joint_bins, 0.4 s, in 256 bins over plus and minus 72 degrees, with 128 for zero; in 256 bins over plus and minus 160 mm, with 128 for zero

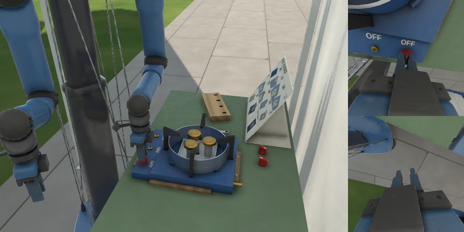R joints 23 -12 125 0 -113 -93, 328 -322 182, 0 0 -100, 94 -35 1, 24. L joints -45 -21 111 0 -90 84, 239 56 64, 0 -1 -100, 63 -77 0, 11. Torso joints 831. Base. Camera 1012 -354 768, -69 50 -52, 60 80 -1

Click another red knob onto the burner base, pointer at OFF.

128 128 128 128 128 128 64 128 128 128 128 128 128 65 128 128 128 128
